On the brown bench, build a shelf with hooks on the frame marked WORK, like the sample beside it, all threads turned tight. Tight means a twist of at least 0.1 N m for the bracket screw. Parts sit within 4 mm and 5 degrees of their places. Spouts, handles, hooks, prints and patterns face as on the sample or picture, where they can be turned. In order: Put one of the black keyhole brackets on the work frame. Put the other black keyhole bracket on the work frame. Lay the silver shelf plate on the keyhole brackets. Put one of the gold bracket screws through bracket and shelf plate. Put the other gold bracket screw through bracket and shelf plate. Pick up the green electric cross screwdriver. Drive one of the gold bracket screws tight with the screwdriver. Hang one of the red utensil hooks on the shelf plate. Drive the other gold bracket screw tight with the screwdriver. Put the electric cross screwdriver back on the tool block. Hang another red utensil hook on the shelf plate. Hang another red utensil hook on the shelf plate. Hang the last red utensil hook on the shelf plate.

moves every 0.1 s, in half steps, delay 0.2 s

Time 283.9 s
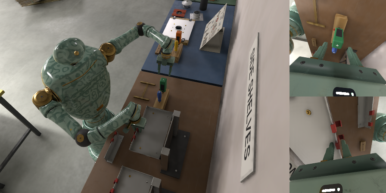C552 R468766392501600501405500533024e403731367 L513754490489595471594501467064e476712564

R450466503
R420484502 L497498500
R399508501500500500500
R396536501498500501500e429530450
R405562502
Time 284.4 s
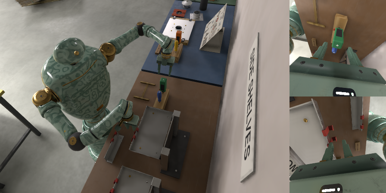C552 R453761392502600500406502533028e393727356 L513754490489595470594501467064e476712564

R417580504
R427592504
R434594506e438580500
R440594509501500502500e437582509
R447582511e442570512
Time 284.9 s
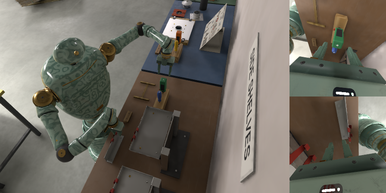C552 R432782393501600500405501533028e376744351 L513754490489595470594501467064e476712564

R455560512502502499500
R469536510
R485518504
R496506501
hold
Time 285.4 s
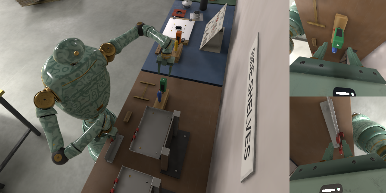C552 R422796396502600501406501533028e364756353 L513754490489595470594501467064e476712564

hold
hold
R500512500500500500494
R499524498
R499532498
R499532498
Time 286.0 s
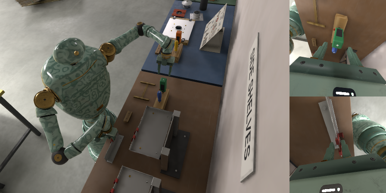C552 R422799396501600501406501533022e363758354 L513754490489595471594501467064e476712564

R500524500
hold
hold
hold
R500500500498500501478
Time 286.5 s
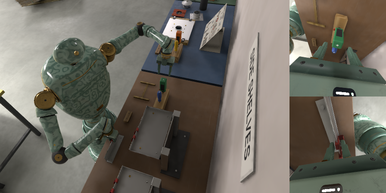C552 R422804395501600501406501533022e362761356 L513754490489595471594501467064e476712564

hold
hold
hold
R498492501
R498478501
R500456503e514476486
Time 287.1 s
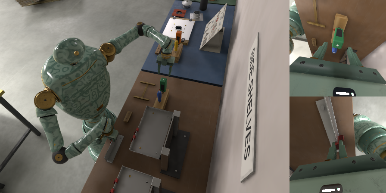C552 R422804395501600500406501533009e362760356 L513754490489595471594501467064e476712564

R501432510
R509416516
R521410522501500502500
R542414522
R565428518e576444512
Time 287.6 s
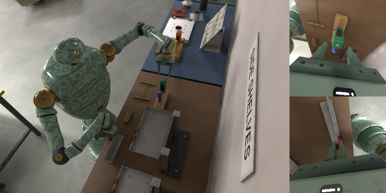C552 R424788398501600500406501534009e372747350 L513754490489595471594501467064e476712564

R582442517
R589452516
R592456517
R594456515
R590458514e564472551
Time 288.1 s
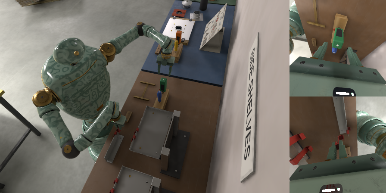C552 R443771402500600501406499534009e392734357 L513754490489595471594501467064e476712564

R586462509e558476553
R575468505499498498500e548480551
R561476501
R541484499
R520492499
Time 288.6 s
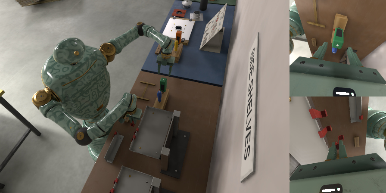C552 R465761405499600501406499533009e407726370 L513754490489595471594501467064e476712564

R506498498
hold
hold
hold
hold
